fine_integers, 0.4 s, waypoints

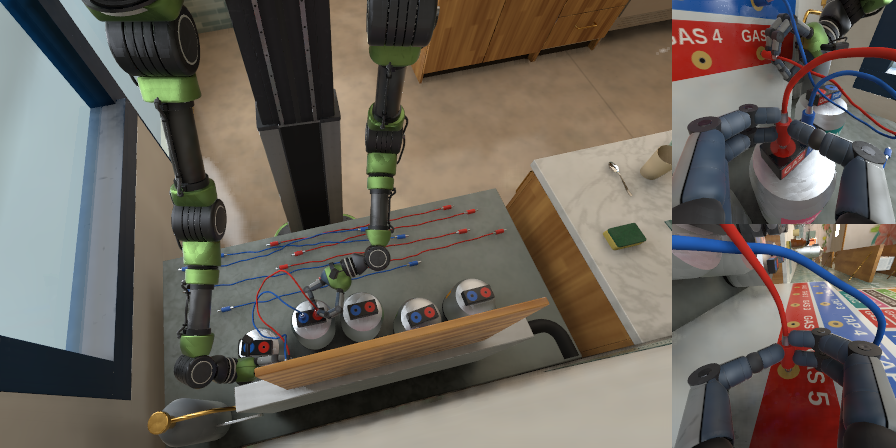R 586 -100 252, 5 99 -13, -2 13 99, 5, tips 0 -8 126, 12 12 132, -12 15 131. L 456 -29 218, 76 -63 -15, -64 -76 -7, 6, tips 0 12 126, 12 -11 130, -12 -12 131. Base. Camera 717 23 1250, -46 4 -89, 14 99 -3
58566,-10009,25181,197,23206,20392,513,0,-838,12635,1151,1234,13168,-1152,1536,13101,45557,-2872,21836,19729,-7840,17338,631,0,1193,12631,1152,-1061,13027,-1152,-1233,13058,0,0,0

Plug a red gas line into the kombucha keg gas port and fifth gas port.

59456,-9924,25200,202,23208,20387,42,0,460,11737,1152,-266,12168,-1152,136,12301,45583,-2988,21024,19737,-7824,17318,0,0,-197,11738,1152,167,12318,-1151,182,12306,6,-2,2
